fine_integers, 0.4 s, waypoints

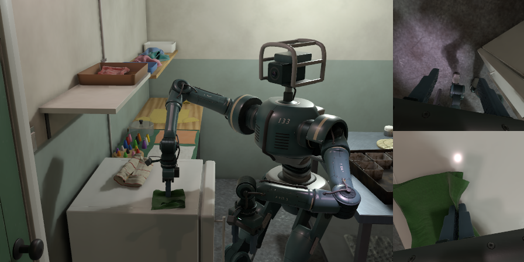R 478 -230 16, 6 2 -100, -59 -81 -5, 4. L 483 215 12, 0 0 -100, 3 -100 0, 67. Base. Camera 1286 964 773, -59 -74 -32, -78 63 0
47806,-22998,1588,-29522,9590,-723,392,48314,21468,1216,-31411,-415,31,6698,0,0,0

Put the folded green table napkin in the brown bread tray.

48330,-22503,4761,-29036,9448,-1194,584,48280,21474,1276,-31410,-416,24,6698,0,-2,0
